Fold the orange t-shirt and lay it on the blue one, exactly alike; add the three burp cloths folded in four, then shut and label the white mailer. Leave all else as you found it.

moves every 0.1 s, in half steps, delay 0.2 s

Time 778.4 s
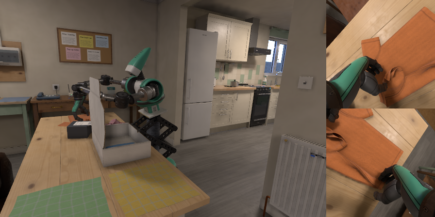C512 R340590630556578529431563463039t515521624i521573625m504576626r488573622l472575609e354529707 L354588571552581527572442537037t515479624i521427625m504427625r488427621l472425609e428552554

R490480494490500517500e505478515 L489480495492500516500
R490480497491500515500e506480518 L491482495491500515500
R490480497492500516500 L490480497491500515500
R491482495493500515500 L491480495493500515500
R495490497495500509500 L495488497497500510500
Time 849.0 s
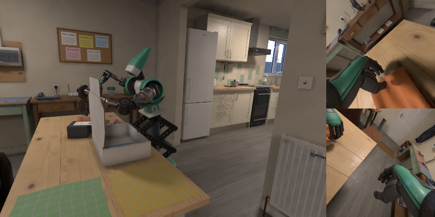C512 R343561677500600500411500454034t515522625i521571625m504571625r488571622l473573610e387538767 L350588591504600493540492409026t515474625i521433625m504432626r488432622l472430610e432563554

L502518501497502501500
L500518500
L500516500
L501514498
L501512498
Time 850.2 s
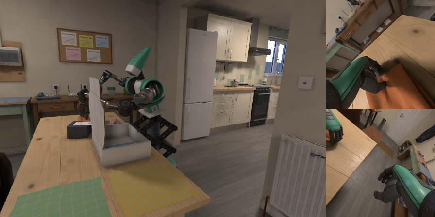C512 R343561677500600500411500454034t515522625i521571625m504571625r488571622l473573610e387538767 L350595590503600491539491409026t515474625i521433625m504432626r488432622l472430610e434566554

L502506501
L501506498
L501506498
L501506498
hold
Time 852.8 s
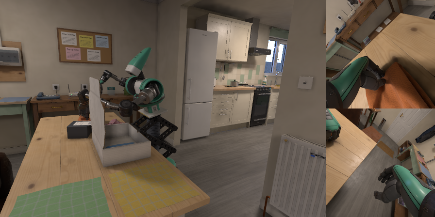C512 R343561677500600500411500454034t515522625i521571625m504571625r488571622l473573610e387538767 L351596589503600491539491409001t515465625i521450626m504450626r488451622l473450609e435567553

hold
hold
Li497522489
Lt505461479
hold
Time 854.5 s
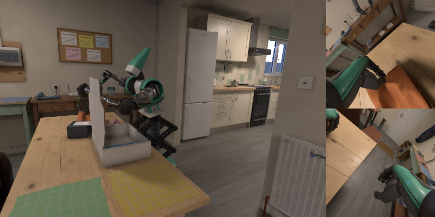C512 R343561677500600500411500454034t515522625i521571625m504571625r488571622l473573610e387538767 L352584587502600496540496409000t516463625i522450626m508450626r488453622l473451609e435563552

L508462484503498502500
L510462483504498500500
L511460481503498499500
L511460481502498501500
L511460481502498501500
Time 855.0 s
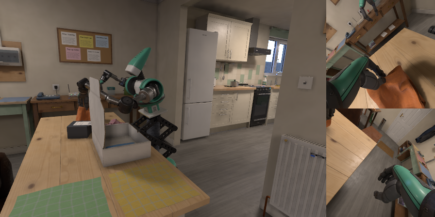C512 R343561677500600500411500454034t515522625i521571625m504571625r488571622l473573610e387538767 L355573582501600499542499409000t516463625i522450626m508450626r488453622l473451609e436560550

L510462483502498501500
L510462483
L512462484500498500500
L513464487
L513466487500498500500e505480491
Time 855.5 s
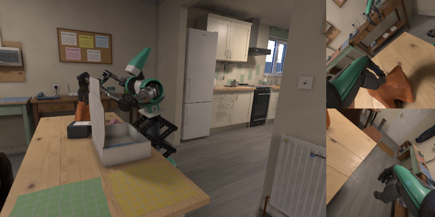C512 R343561677500600500411500454034t515522625i521571625m504571625r488571622l473573610e387538767 L357563577500600500544500410000t516463625i522450626m508450626r488453622l473451609e437556548

L513466487e505480491
L512468488500498500500e503482495
L511470490
L511472490500498500500
L511474490
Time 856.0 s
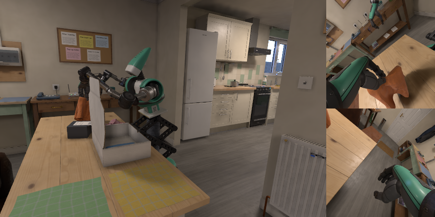C512 R343561677500600500411500454034t515522625i521571625m504571625r488571622l473573610e387538767 L361554574500600500545500411000t516463625i522450626m508450626r488453622l473451609e438551546

L511476490
L510480492500498500500
L506488494
hold
hold
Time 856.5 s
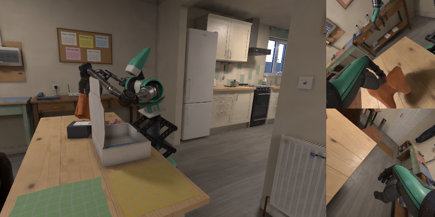C512 R343561677500600500411500454034t515522625i521571625m504571625r488571622l473573610e387538767 L363547571500600500547500412000t516463625i522450626m508450626r488453622l473451609e438548545

hold
hold
hold
hold
hold
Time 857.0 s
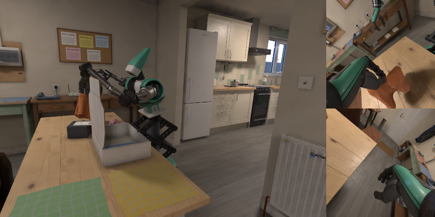C512 R343561677500600500411500454034t515522625i521571625m504571625r488571622l473573610e387538767 L363547571500600500547500412000t516463625i522450626m508450626r488453622l473451609e438548545

R502494501 L502492501
R502478501499500502500e505480503 L503476502e493490512
R503460502e510456503 L503458502499500502500e491476523
R503446502e511436505 L504444505e492460528
R503446502e510430503 L503444502e492454528
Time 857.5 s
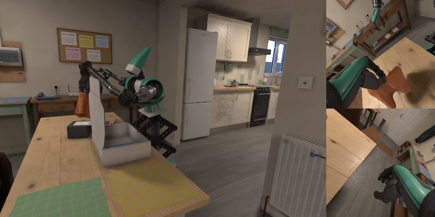C512 R343557677499600500411499454034t515522625i521571625m504571625r488571622l473573610e388536767 L363544571500600500547501412000t516463625i522450626m508450626r488453622l473451609e438547546

R502450501e511428505 L500450500e494452525
R498458499e516426505 L498460499e498456522
R498462499e516422505 L498464499e498458522
R497470501e516422505 L498470499e499462521
R497484501e514436504 L498486499e499476518
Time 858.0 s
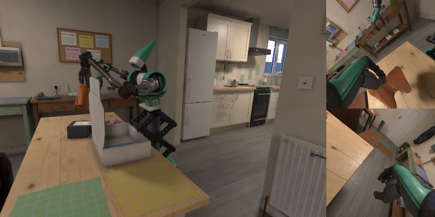C512 R344543677499600500411499454034t515522625i521571625m504571625r488571622l473573610e391517768 L364530572499600500547501412000t516463625i522450626m508450626r488453622l473451609e436535553

R498498499501500498500e507466500 L498500499499500497500e497494512
Re500494500
R498502499 L497502498500500500500
hold
hold
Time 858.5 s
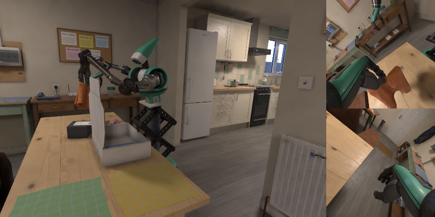C512 R343541677501600501411501454034t515522625i521571625m504571625r488571622l473573610e393504768 L363528571501600500547500411000t516463625i522450626m508450626r488453622l473451609e436530557

hold
hold
hold
hold
hold
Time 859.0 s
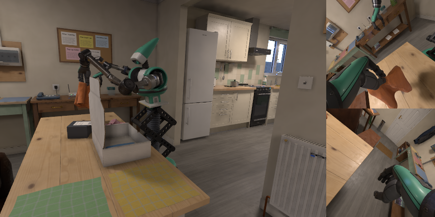C512 R343541677500600500411500454034t515522625i521571625m504571625r488571622l473573610e393504768 L363527571500600500547500411000t516463625i522450626m508450626r488453622l473451609e436530557

hold
hold
hold
hold
hold
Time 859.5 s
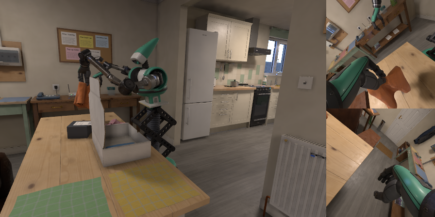C512 R343541677500600500411500454034t515522625i521571625m504571625r488571622l473573610e393504768 L363527571500600500547500411000t516463625i522450626m508450626r488453622l473451609e436530557

hold
hold
hold
hold
hold
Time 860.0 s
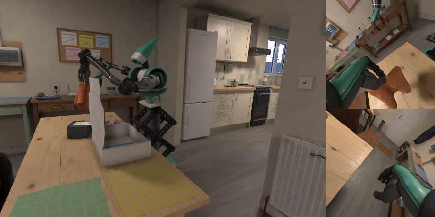C512 R343541677500600500411500454034t515522625i521571625m504571625r488571622l473573610e393504768 L363527571500600500547500411000t516463625i522450626m508450626r488453622l473451609e436530557

hold
hold
hold
hold
L504498500500494500500
L507498500502488501500e517504487
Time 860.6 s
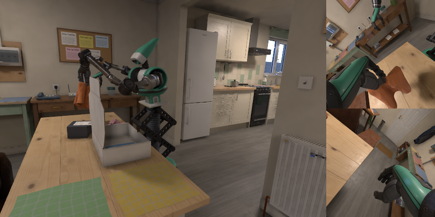C512 R343541677500600500411500454034t515522625i521571625m504571625r488571622l473573610e393504768 L363527571500600500547500411000t516463625i522450626m508450626r488453622l473451609e436530557

L508498498501486503500
L508498498501484503500e526504481
L509498496501482503500e531502476
L509498496501482503500e532500478
L511498497501482503500e529504483
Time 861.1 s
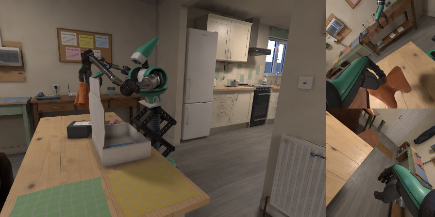C512 R343541677500600500411500454034t515522625i521571625m504571625r488571622l473573610e393504768 L365527571499600501555501417000t516463625i522450626m508450626r488453622l473451609e440531554

L511498497501480503500e525508485
L511498497502478504500
L511498497502478504500
L511498497501478503500
L513498498501478503500
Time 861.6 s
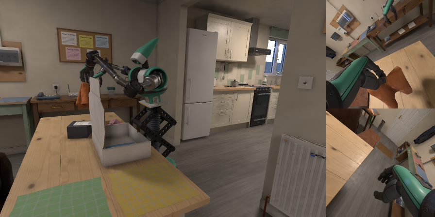C512 R343541677500600500411501454034t515522625i521571625m504571625r488571622l473573610e393504768 L367527570496600501570504429000t516463625i522450626m508450626r488453622l473451609e448533549

L513498498501476503500
L512498496501474503500
L512498496501474503500
L514498497502476504500
L513498498501476505500
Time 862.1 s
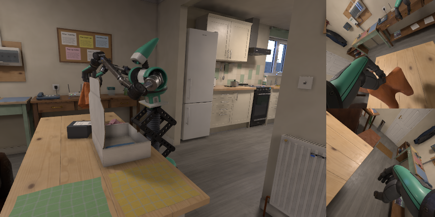C512 R343541677500600500411500454034t515522625i521571625m504571625r488571622l473573610e393504768 L370527569493600500584506446000t515463625i522450626m508450626r488453622l473451609e454535546

L513498498500474504500
L514498497501474503500
L514498497501474503500
L514498497501474503500
L514498497501474503500
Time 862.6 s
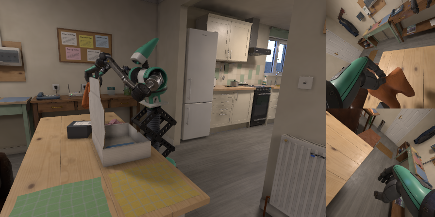C512 R343541677500600500411500454034t515522625i521571625m504571625r488571622l473573610e393504768 L373526568489599499593510466000t515463625i522450625m508450626r488453622l473451609e461537544

L514498497501474503500
L512498496500474504500
L511498497500474504500
L513498498501474503500
L513498498501476503500
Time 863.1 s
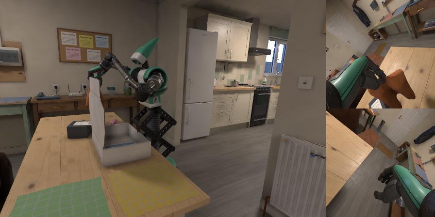C512 R343541677500600500411500454034t515522625i521571625m504571625r488571622l473573610e393504768 L377526567486599497599514492000t515463625i522450625m508450626r488453622l473451609e466537542

L511498497501478503500
L511498497501478503500
L511498497501478503500
L511498497501478503500
L511498497501478503500
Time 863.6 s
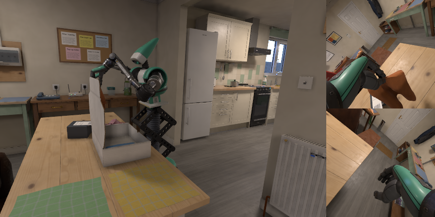C512 R343541677500600500411500454034t515522625i521571625m504571625r488571622l473573610e393504768 L380526566484599494597517515000t515463625i522450625m508450626r488453622l473451609e469537542

L510498499501480503500
L508498498501482503500
L508498498501484503500
L508498498499484502500
L507498500499484502500
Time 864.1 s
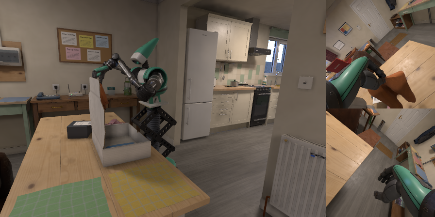C512 R343541677500600500411500454034t515522625i521571625m504571625r488571622l473573610e393504768 L383525565482598492592520534000t515463625i522451625m508450626r488453622l473451609e469536541

L507498500501486503500
L504498500502492501500
hold
L500500500
hold
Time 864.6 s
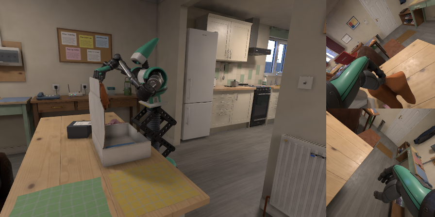C512 R343541677500600500411500454034t515522625i521571625m504571625r488571622l473573610e393504768 L384525565481598490587521545000t515463625i522451625m508450626r488453622l473451609e469536541

hold
hold
B499503500
B499508500
B498513500
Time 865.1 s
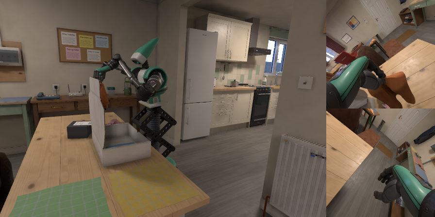C512 R343541677500600500411500454034t515522625i521571625m504571625r488571622l473573610e393504768 L384525565482598490587521545000t515463625i522451625m508450626r488453622l473451609e469536541

B496519500
B495525500
B494531500
B493535500
B492539500
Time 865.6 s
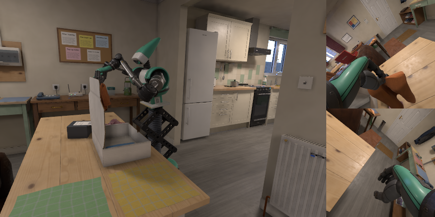C512 R347541672501600500411501454034t515522625i521571625m504571625r488571622l473573610e398504762 L388525560482598490587521545000t515463625i522451625m508450626r488453622l473451609e474536535

B492543500
B491548500
B491551499
B490553499
B489555500
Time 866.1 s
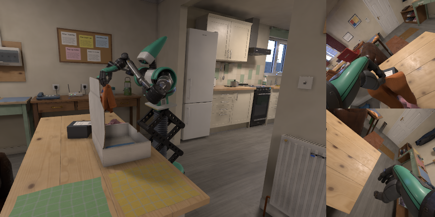C512 R362541653500600500411500454034t515522625i521571625m504571625r488571622l473573610e413504744 L404525541482598490587521545000t515463625i522451625m508450626r488453622l473451609e488536517

B489557500
B489558500
B489558500
B489557500
B489556500
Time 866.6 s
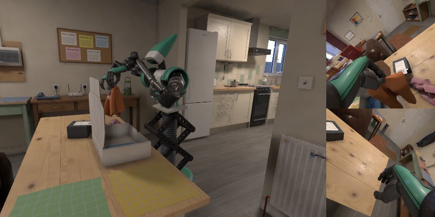C512 R382541628500600500411500454034t515522625i521571625m504571625r488571622l473573610e432504719 L423525516481598490587521545000t515463625i522451625m508450626r488453622l473451609e507536492

B489555500
B490553500
B491551500
B491548500
B492544499
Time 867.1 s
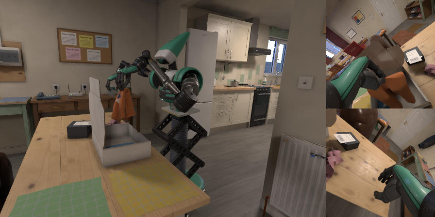C512 R401541604500600500411500454034t515522625i521571625m504571625r488571622l473573610e451504695 L442525492481598491587521545000t515463625i522451625m508450626r488453622l473451609e527536468

B492539500
B493534500
B494530500
B496525500
B496519500
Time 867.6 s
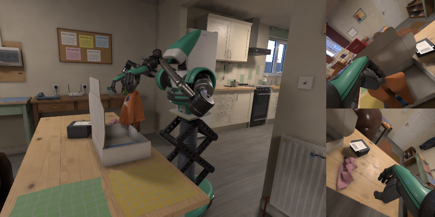C512 R415541586500600501411500454034t515522625i521571625m504571625r488571622l473573610e466504677 L456525474481598491587521545000t515463625i522451625m508450626r488453622l473451609e541536450

B497513500
B499508500
hold
hold
hold
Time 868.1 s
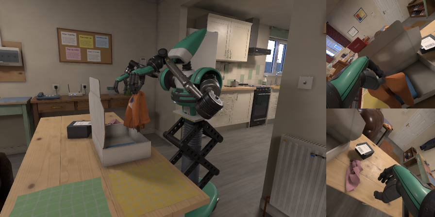C512 R422540578500600501411500454034t515522625i521571625m504571625r488571622l473573610e472504669 L463525465481598491587521545000t515463625i522451625m508450626r488453622l473451609e547536442

hold
hold
hold
hold
hold
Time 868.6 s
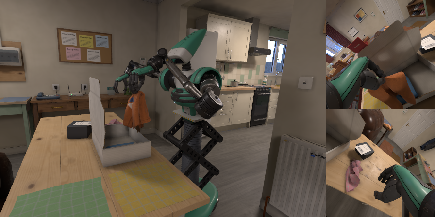C512 R422541578500600500411500454034t515522625i521571625m504571625r488571622l473573610e472504669 L463525466481598490587521545000t515463625i522451625m508450626r488453622l473451609e547536442

hold
hold
hold
hold
hold
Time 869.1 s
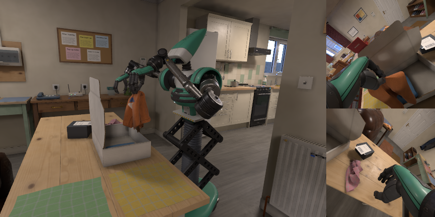C512 R422541578500600500411500454034t515522625i521571625m504571625r488571622l473573610e472504669 L463525466481598490587521545000t515463625i522451625m508450626r488453622l473451609e547536442

hold
hold
hold
hold
hold
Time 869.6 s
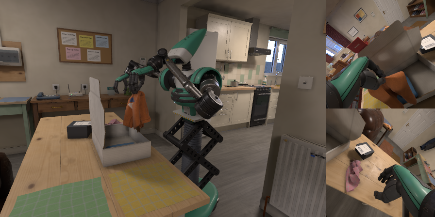C512 R422541578500600500411500454034t515522625i521571625m504571625r488571622l473573610e472504669 L463525466481598490587521545000t515463625i522451625m508450626r488453622l473451609e547536442

hold
hold
hold
hold
hold
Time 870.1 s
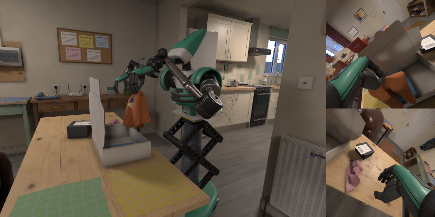C512 R422541578500600500411500454034t515522625i521571625m504571625r488571622l473573610e472504669 L463525466481598490587521545000t515463625i522451625m508450626r488453622l473451609e547536442

hold
hold
hold
hold
hold
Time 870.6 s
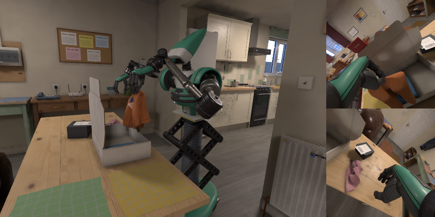C512 R422541578500600500411500454034t515522625i521571625m504571625r488571622l473573610e472504669 L463525466481598490587521545000t515463625i522451625m508450626r488453622l473451609e547536442

hold
hold
L494500494499500502500
L488500488497500505500
L484500483497500505500
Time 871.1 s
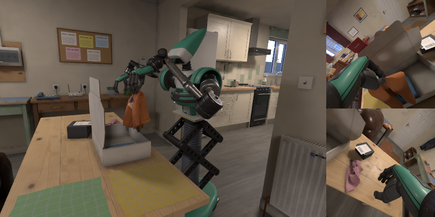C512 R422541578500600500411500454034t515522625i521571625m504571625r488571622l473573610e472504669 L463525466481598490587521545000t515463625i522451625m508450626r488453622l473451609e547536442

L483500482496500507500
L483502482496500507500
L481502481496500507500
L477500479497500510500
L477502479497500510500
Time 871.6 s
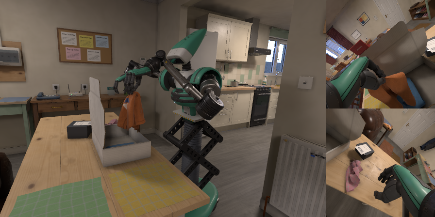C512 R422541578500600500411500454034t515522625i521571625m504571625r488571622l473573610e472504669 L458526461476596487585527544000t515463625i522451625m508450626r488453622l473451609e548537442

L477502479495498509500
L475504480494498510500
L472504481494500510500
L472504481494500510500
L470508480494500513500
